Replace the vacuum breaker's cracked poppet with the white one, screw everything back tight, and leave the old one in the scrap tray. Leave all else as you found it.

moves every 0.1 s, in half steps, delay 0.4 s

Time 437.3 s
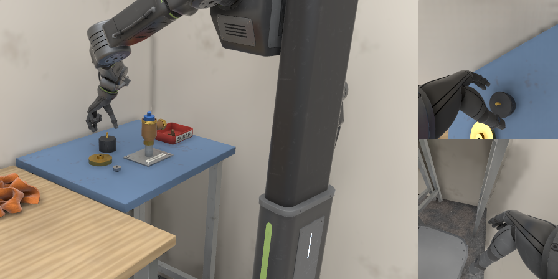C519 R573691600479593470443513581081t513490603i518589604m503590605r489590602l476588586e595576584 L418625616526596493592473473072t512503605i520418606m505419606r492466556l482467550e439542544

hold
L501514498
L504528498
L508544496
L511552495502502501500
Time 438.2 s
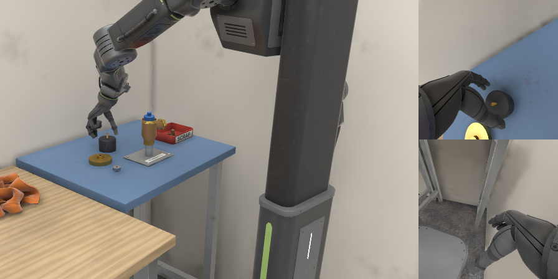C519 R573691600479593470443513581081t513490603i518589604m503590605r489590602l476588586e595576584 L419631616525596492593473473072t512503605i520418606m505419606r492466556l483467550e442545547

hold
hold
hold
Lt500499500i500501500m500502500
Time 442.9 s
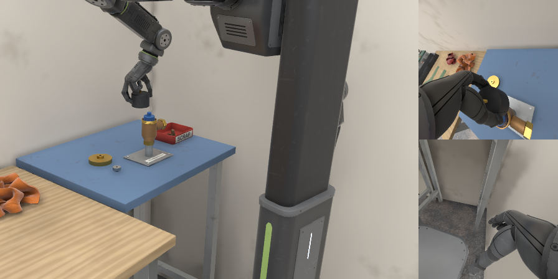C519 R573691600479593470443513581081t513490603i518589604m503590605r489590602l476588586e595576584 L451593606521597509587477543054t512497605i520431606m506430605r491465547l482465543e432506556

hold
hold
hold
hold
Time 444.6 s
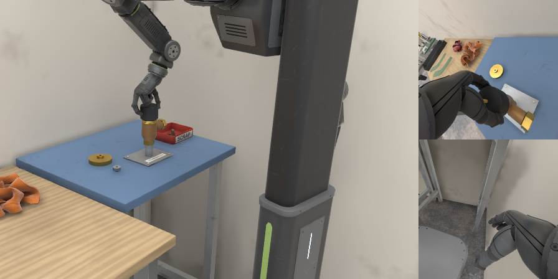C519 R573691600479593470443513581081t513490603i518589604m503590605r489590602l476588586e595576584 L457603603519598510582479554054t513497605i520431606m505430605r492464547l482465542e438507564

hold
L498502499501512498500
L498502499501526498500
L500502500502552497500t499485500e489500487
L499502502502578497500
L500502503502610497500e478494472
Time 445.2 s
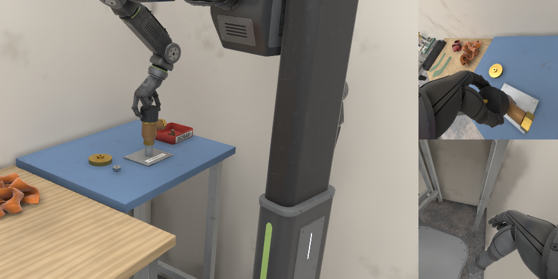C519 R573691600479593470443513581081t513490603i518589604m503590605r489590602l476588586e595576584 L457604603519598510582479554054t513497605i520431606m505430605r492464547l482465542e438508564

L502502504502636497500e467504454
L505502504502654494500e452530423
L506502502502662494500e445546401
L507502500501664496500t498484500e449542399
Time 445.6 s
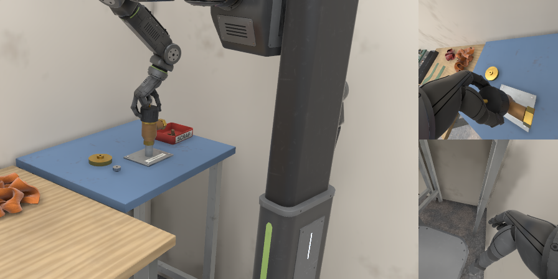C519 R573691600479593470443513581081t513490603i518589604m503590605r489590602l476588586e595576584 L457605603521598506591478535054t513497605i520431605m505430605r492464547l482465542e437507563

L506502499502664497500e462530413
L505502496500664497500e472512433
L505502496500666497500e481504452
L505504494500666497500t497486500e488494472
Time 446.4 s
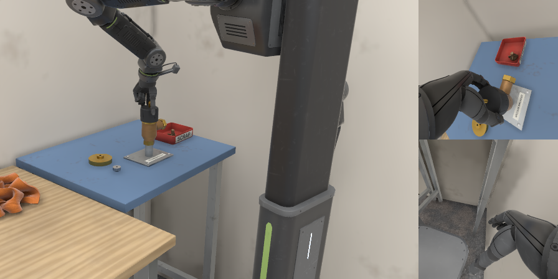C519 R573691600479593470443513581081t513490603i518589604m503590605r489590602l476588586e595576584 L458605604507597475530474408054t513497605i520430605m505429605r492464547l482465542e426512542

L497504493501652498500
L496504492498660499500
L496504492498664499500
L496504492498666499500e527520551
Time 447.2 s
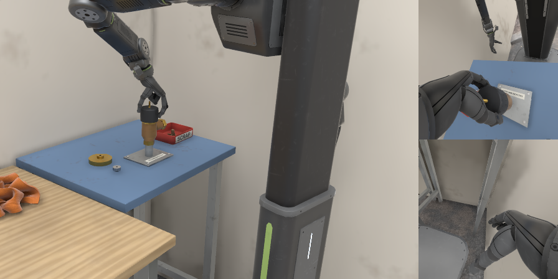C519 R573691600479593470443513581081t513490603i518589604m503590605r489590602l476588586e595576584 L459605603474596495406473478055t512496605i520429605m505428605r492464547l482465542e428517544

L493502500499666502500
L493502500500664503500t500485500e528472550
L493502503500664503500
L494502501500636503500
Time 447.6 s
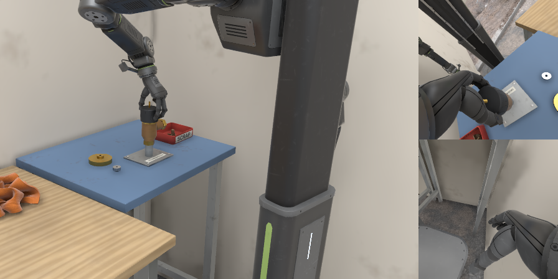C519 R573691600479593470443513581081t513490603i518589604m503590605r489590602l476588586e595576584 L458605602480597516423474558055t511497605i520430605m505429605r492464547l482465542e432517552

L497502500499588502500
L499502502500544500500e508488513
hold
hold
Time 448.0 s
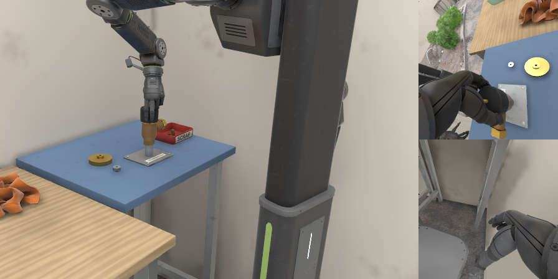C519 R573691600479593470443513581081t513490603i518589604m503590605r489590602l476588586e595576584 L458605602499597526495474596055t513497605i520430605m505429605r492464547l482465542e436514559

L503502500503504500500
hold
Lt497485499
Lt497486499
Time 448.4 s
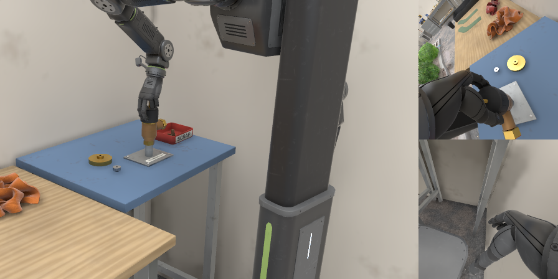C519 R573691600479593470443513581081t513490603i518589604m503590605r489590602l476588586e595576584 L458605602508597524531475592055t513497605i520430605m505429605r492464547l482465542e437512562

L502500501503498500500t499493500i500505500m500504500
Lt500500501i500499500m500500501
L503498500503480500500t500501500m500499500
L503498500503454500500t500502500i500499500m500499500
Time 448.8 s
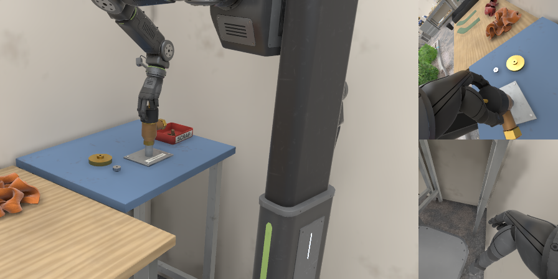C519 R573691600479593470443513581081t513490603i518589604m503590605r489590602l476588586e595576584 L458605602508597524532475591054t513497605i520430605m505429605r492464547l482465542e437511562

L506500499501418498500t500502500i500498500m500498500
L506500499501382498500t500503500i499497500m500498500e488520479
L506500499501356498500t500501500
L504500501500342500500t500499500e479516465
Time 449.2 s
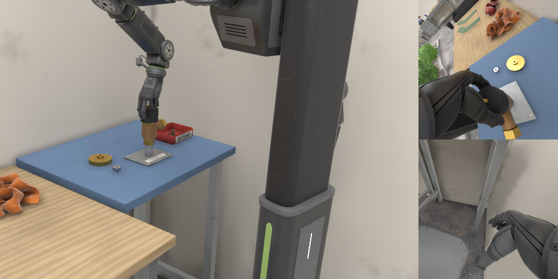C519 R573691600479593470443513581081t513490603i518589604m503590605r489590602l476588586e595576584 L458605603507597524530475592058t513499605i521429605m505428605r492464547l482465542e437511562

L503500502500336500500t500497500
L503500502500334500500i500499500m500499500r500500501l500500501e470506449
L500498503501332498500t500499500i500497500m500496500r500501502l500501502
L500498503501332498500i500496500r500502502l500501503e468490445
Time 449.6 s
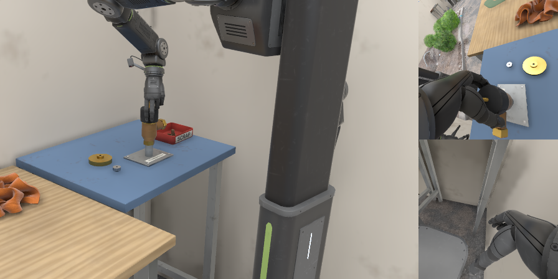C519 R573691600479593470443513581081t513490603i518589604m503590605r489590602l476588586e595576584 L458605603494596526480474594063t513501605i520425605m505425605r492464547l482465542e436514559

L499498504501332498500t500501500r500502502l501501503
L498500503501332498500r500502503l501501503
L498500503502334497500t500501500r500500505l501501503
L499500502502338497500t500501500r500500504l500500503e480494453
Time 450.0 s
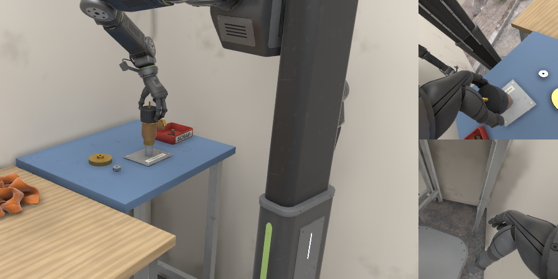C519 R573691600479593470443513581081t513490603i518589604m503590605r489590602l476588586e596576584 L458605603476596512415473544062t513498605i520424605m505424605r492464548l481466543e432516552

L499498502502340497500e482522443
L499498502502338497500r500500502
L495498504504334498500l500500501
L492498504504332501500
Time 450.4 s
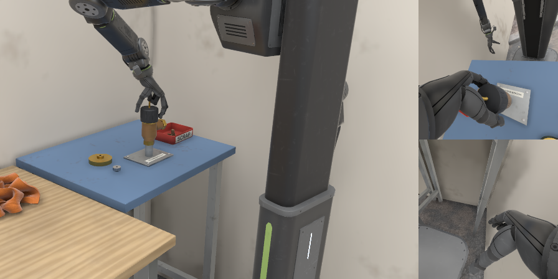C519 R573691600479593470443513581081t513490603i518589604m503590605r489590602l476588586e595576584 L458605603474596488412472461066t513499605i520421605m505421605r492467551l482467547e427513545

L490498503506330502500r500500501
L490498500505330504500e517558497
L491498499503330502500e518538523
L494500495502330501500e520502558
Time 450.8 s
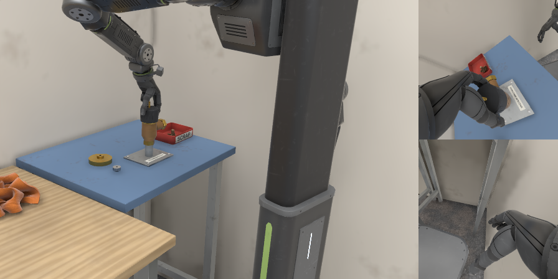C519 R573691600479593470443513581081t513490603i518589604m503590605r489590602l476588586e595576584 L458605603492596473472472408066t513500605i520421605m505421605r492466555l482467549e425517537

L496500495500330503500e521468587
L496500492499332502500e526442605
L496500492498332503500e534428613
L494498491498332503500e543424612
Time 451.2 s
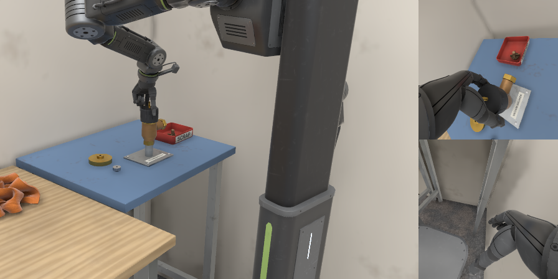C519 R573691600479593470443513581081t513490603i518589604m503590605r489590602l476588586e595576584 L458605603516596478555473421066t513500605i520421605m505421605r492466555l482467550e427526534

L494496491496358505500e539430590
L495496494496404505500e530450561
Le518476533
L498498496
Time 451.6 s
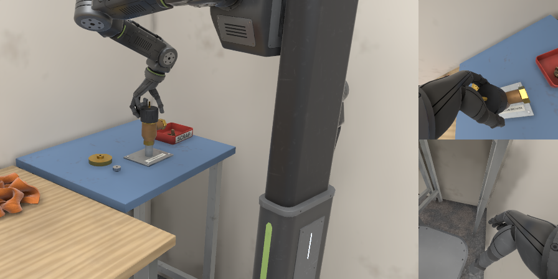C519 R573691600479593470443513581081t513490603i518589604m503590605r489590602l476588586e595576584 L459605603528596499596472493066t513500605i520421605m505421605r492466556l482467550e430520548

hold
hold
hold
Lt500497500i500505500m500505500
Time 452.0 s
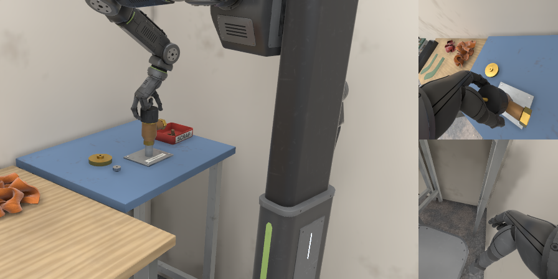C519 R573691600479593470443513581081t513490603i518589604m503590605r489590602l476588586e595576584 L458605603522597514583474549066t513500605i520421605m505421605r492466556l482467550e435512559

L498500499501504498500
L498500499501508498500i500505500m500505500
L498500499501518498500t500497500i500505500m500505500
L498500499500538500500i500505500m500505500
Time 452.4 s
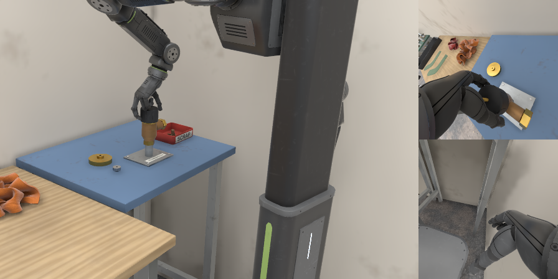C519 R573691600479593470443513581081t513490603i518589604m503590605r489590602l476588586e595576584 L458605603521597514581475552066t513500605i520421605m505421605r492466556l482467550e435512559

L497500500500564500500t499501500i500501500m500501500e497478500
L499500502500600500500t499494500i500502500m500502500r500500499
L500500503500630500500t499487500i500505500m500505499r500500497l501500498e480484473
L500500503500650500500t500483499i499508500m500507499e465508443
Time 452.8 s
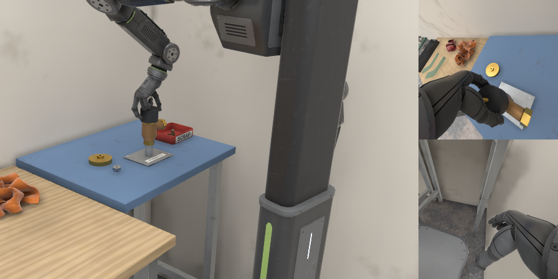C519 R573691600479593470443513581081t513490603i518589604m503590605r489590602l476588586e595576584 L458605603523597513584474547058t513497605i520427605m505427605r492466556l482467550e435512559

L502500504501660498500m500508499e457532420
L500500503501664498500t500484499i499510500m500510499r500500498l501500498e459534414
L502500501503666500500t500485499r500500498e466526421
L503500500503666500500r500500498l500500498e472506436
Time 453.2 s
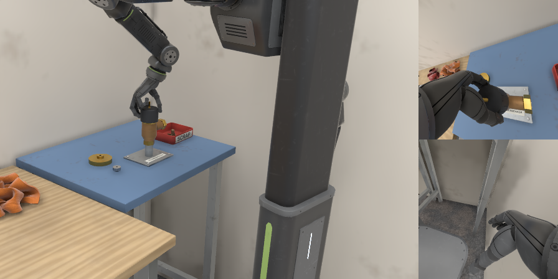C519 R573691600479593470443513581081t513490603i518589604m503590605r489590602l476588586e595576584 L458605603526597499597474499055t513495605i520427605m505427605r492466554l482467549e434508558

L506500499503666500500t499485499r500500498l500500498e481502452
L506500499501666498500e488496472
L505500496501664498500r500500498l500500498
L505500496501658498500e505466524
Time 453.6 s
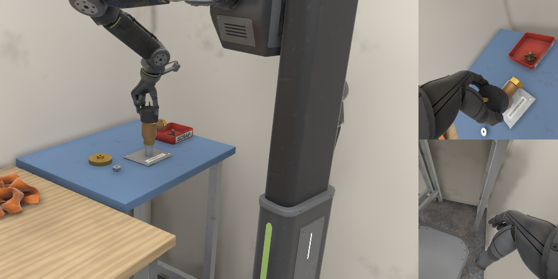C519 R573691600479593470443513581081t513490603i518589604m503590605r489590602l476588586e595576584 L458605603517596479561473426054t514494605i519427605m504428605r492466551l483467546e428512546

L502500497504648498500e506494516
L502500497501646498500i500511499r500499499l500499499e506536502
L502500494501652498500
L501500491500660497500
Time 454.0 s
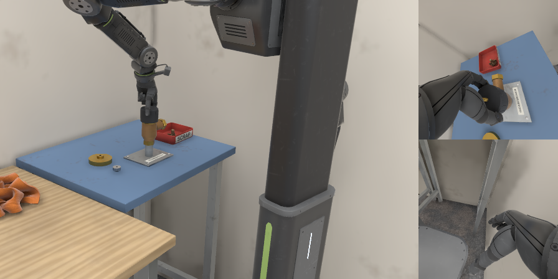C519 R573691600479593470443514581081t513490603i518589604m503590605r489590602l476588586e595576584 L458605603495596473481473406054t513494605i519427605m504427605r492467549l482467544e426512541

L501500491500664497500
L501500491498666496500t498486499m501510498r499499499l500499500e528526550
L499500492498666499500e531514559
L499500492498668499500e534494566
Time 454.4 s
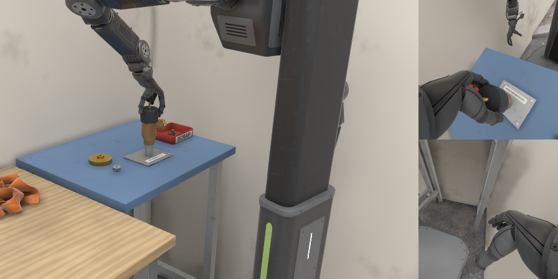C519 R573691600479593470443513581081t513490603i518589604m503590605r489590602l476588586e595576584 L458605603477596486419473447054t514494605i520427605m504427605r492466548l482466543e426513542

L496500492500668500500
L495500494500666500500t502485499r500499499e531482559
L494500495500666500500e529480553
L492498497499666502500e529468553
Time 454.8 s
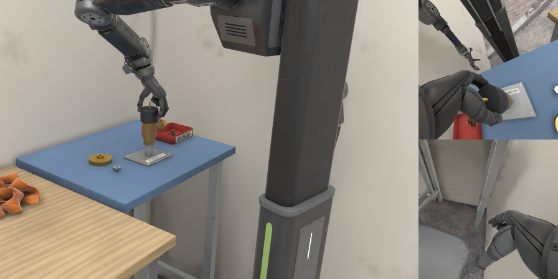C519 R573691600479593470443513581081t513490603i518589604m503590605r489590602l476588586e595576584 L458605603475597508408474529054t512494605i520428605m505428605r491465547l482465543e430519547

L492498497499666502500e524464545
L494498498499634502500e518468533
L496498499500588500500
hold
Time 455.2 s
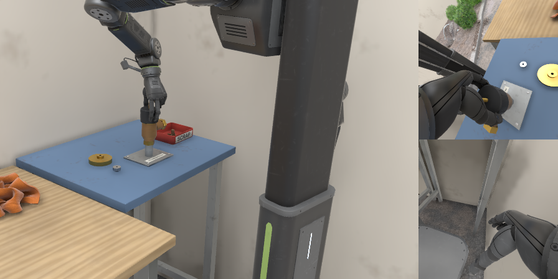C519 R573691600479593470443513581081t513490603i518589604m503590605r489590602l476588586e595576584 L458605603491596525464474590054t512495605i520428605m505428605r491464547l482465543e434517556

hold
hold
hold
Li499509500m500508499
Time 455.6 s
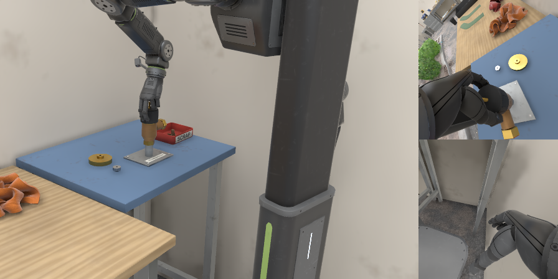C519 R573691600479593470443513581081t513490603i518589604m503590605r489590602l476588586e595576584 L458605603508597524529474592054t513495605i520428605m505428605r491464547l482465543e437512562

L500498497502498501500t500493500i499504500m500504500
L500498497502492501500t500501500i500500499m501500500
L500500497500470500500i500499500m500499500
L502500497500440500500t500501500i500499500m500499500
L502500497501402498500t500502500i500498500m500498500e490518483
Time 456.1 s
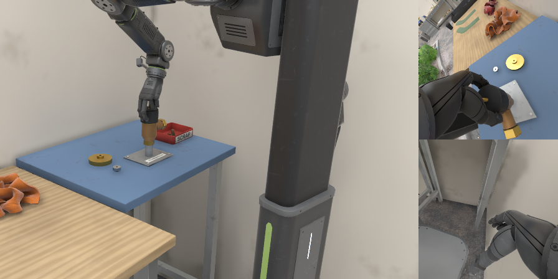C519 R573691600479593470443513581081t513490603i518589604m503590605r489590602l476588586e595576584 L458605603509597524532474591054t513495605i520428605m505428605r491464547l482465543e437512562

L504500498500370500500t500503500i500497500m500497500
L506500499500348500500t501505500i500495500m500495500r500500501l500500502e482522470
L504500501500338500500t500502500r500502505l500500503
L504500501500334500500t500501500m500498500r500501504l500501503e473510456
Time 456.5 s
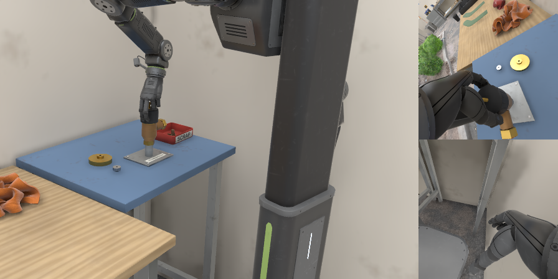C519 R573691600479593470443513581081t513490603i518589604m503590605r489590602l476588586e595576584 L458605603504597525515474595059t512497604i520426605m505426605r491464547l482465543e437512561

L503500502501334498500r500501506l501502505
L502500504500334497500l501502503e470496449
L500500503500334497500r500501504l501501502
L499498504501332498500r500500502l500500501e473476456
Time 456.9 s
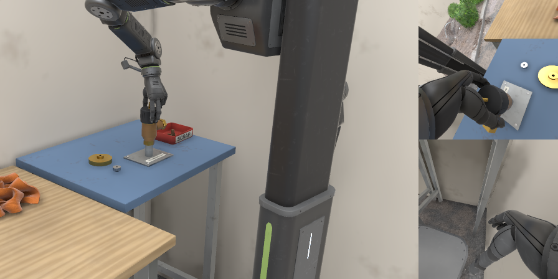C519 R573691600479593470443513581081t513490603i518589604m503590605r489590602l476588586e595576584 L458605603484596521443474578067t513501604i520421605m505421605r491465550l481465545e435516557

L498498503501332498500r500500501l500500501e474474457
L498498503501336498500e478478459
L499500502502338497500e478504445
L499498502502340497500e483528441
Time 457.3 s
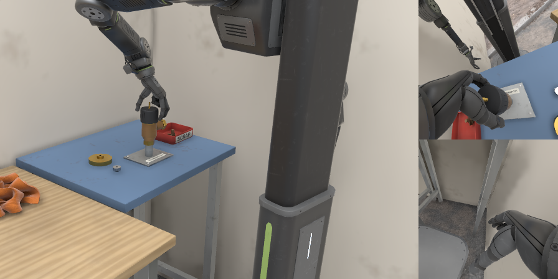C519 R573691600479593470443513581081t513490603i518589604m503590605r489590602l476588586e595576584 L458605603473596501404473505067t512501604i520421605m505421605r492466555l482467549e430516550

L497498500504340498500
L495498504503338500500
L493498503504334501500
L490498503504332501500e512566479
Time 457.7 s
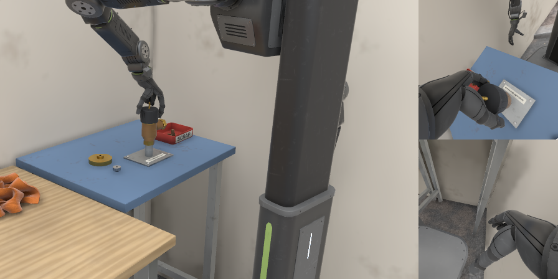C519 R573691600479593470443513581081t513490603i518589604m503590605r489590602l476588586e595576584 L458606603481596479435472430067t512501604i520421605m505421605r492466555l482467550e427513543

L490498500503330502500e518554503
L491500499502330501500e520538527
L494500495500330503500e521504560
L497502493500332503500e522472585
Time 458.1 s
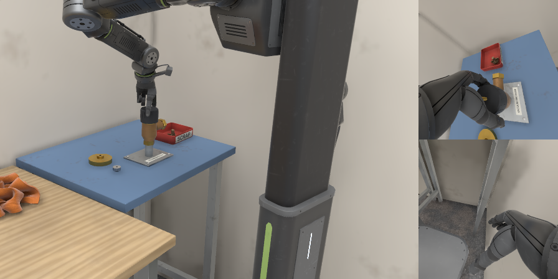C519 R573691600479593470443513581081t513490603i518589604m503590605r489590602l476588586e595576584 L458605603503596472510472404067t512501604i520421605m505421605r492466555l482467550e426521535

L497500493498332503500e526442605
L497500490498332503500e532428609
L497498490496334502500e537420606
L496496492498372503500e533436581
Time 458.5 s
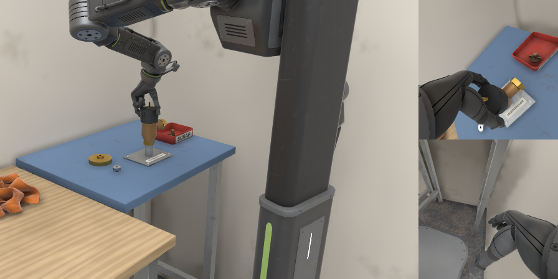C519 R573691600479593470443513581081t513490603i518589604m503590605r489590602l476588586e595576584 L458605603524596486581472449067t512501604i520421605m505421605r492466555l482467550e428527537

L495496494498420503500e524462552
Le515480528
hold
hold
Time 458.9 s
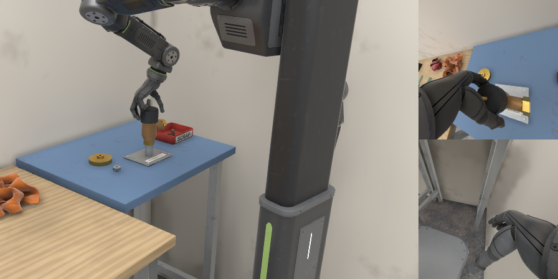C519 R573691600479593470443514581081t513490603i518589604m503590605r489590602l476588586e595576584 L458606603527596509591472530067t512501604i520421605m505421605r492466555l482467550e432518552

hold
L501500498t500498500i500504500m500502500
L501500498497502500500t500495500i500507500m500505500e504492508
L501500498497508500500i500507500m500505500e506488512
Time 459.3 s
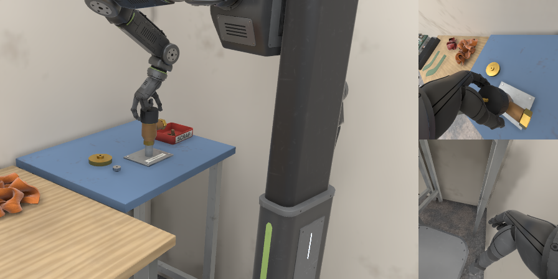C519 R573691600479593470443513581081t513490603i518589604m503590605r489590602l476588586e595576584 L458605603522596514582474551067t512501604i520421605m505421605r492466555l482467550e435513558

L498500499499516502500t500495500i500507500m500505500
L498500499500538500500t500495500i500502500m500505500
L499500502500564500500t500501500m500505500
L498500503501600498500t500496500i500504500m500501500
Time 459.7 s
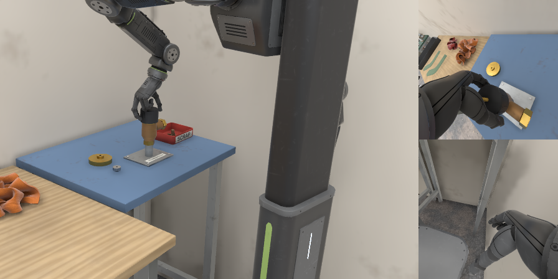C519 R573691600479593470443513581081t513490603i518589604m503590605r489590602l476588586e595576584 L458605603522597514582474551060t513498605i520426605m505424605r492466555l482467550e435513559

L499500504501630498500t500489500i499507501m500504500r500500498l500500499e480484473
L502500504501652498500t500482499i499510500m500507499l501500498e467504447
L502500504501660498500t500482499i499510500m500508499r500500497e457530420
L503500502501664498500i499511500m500509499l501499498e459532416
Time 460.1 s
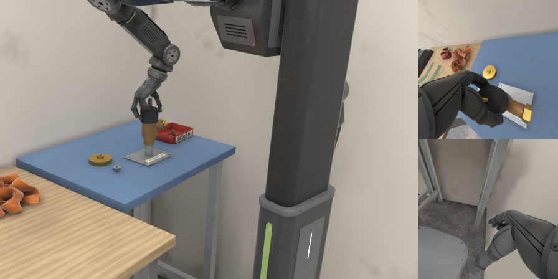C519 R573691600479593470443513581081t513490603i518589604m503590605r489590602l476588586e595576584 L458605603524597508591475533057t513497604i520427605m505427605r492466555l482467550e435511559

L503500502501666498500r500500498l501500498e467522427
L504500501500666500500r500500498l500500498e474510440
L506500499501666498500i500512499r500500498l500500498e482498457
L504500498501666498500e489492475
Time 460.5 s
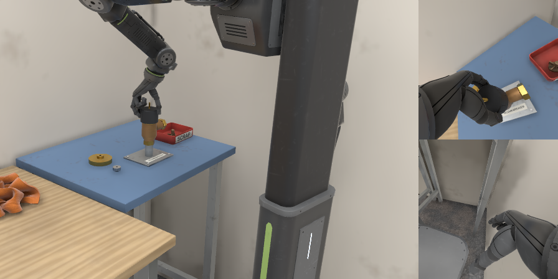C519 R573691600479593470443513581081t513490603i518589604m503590605r489590602l476588586e595576584 L458605603524596488587473459054t512494605i520427605m505427605r492466553l482467548e431510553

L505500496502664497500r500500498l500500498
L505500496501654498500e508460530
L502500497501642498500e508490523
L502500497501638498500t502484499m501510499r500499498l500499499e504530501
